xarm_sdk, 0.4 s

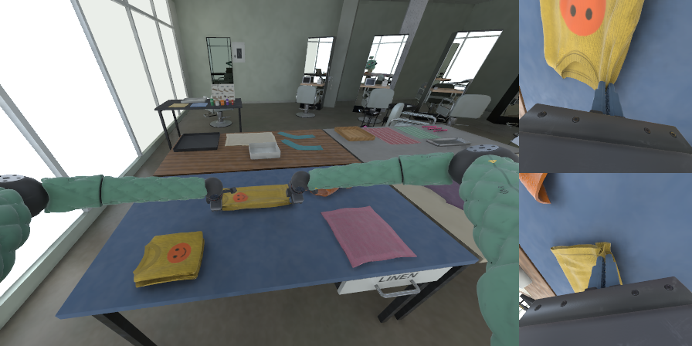R 824 -268 835, 42 0 -91, -91 0 -42, 4. L 823 113 835, 42 0 -91, -91 0 -42, 4. Base. Head -7 33. Camera 154 -12 1470, 83 -10 -55, -12 -99 0
right.set_servo_cartesian([824.4, -268.3, 834.9, -155.3, -0.2, -89.8])
right.set_gripper_position(27)
left.set_servo_cartesian([823.0, 113.4, 834.6, -155.2, 0.2, -90.0])
left.set_gripper_position(28)
base.move(0.0, 0.0, 0.0)
head.move(-7.0, 33.0)

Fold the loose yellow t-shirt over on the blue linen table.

right.set_servo_cartesian([818.9, -268.2, 828.3, -155.3, -0.2, -89.8])
right.set_gripper_position(0)
left.set_servo_cartesian([817.4, 114.1, 828.3, -155.1, 0.2, -90.0])
left.set_gripper_position(0)
base.move(0.1, 0.0, 0.0)
